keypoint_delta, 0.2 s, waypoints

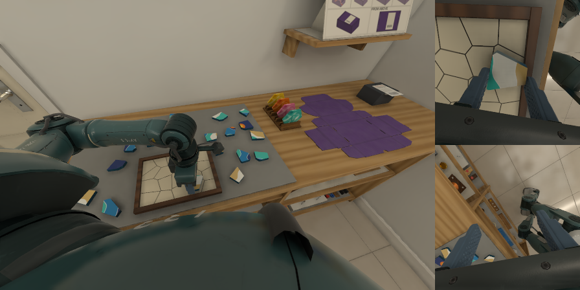R 418 148 74, 0 100 -1, -6 -1 -100, 80. L -80 425 228, -1 100 -1, 6 -1 -100, 51. Base. Head 19 48. Camera 485, 0 74 67, 100 0 0

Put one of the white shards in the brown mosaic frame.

L501503501501501509501500494 E500500
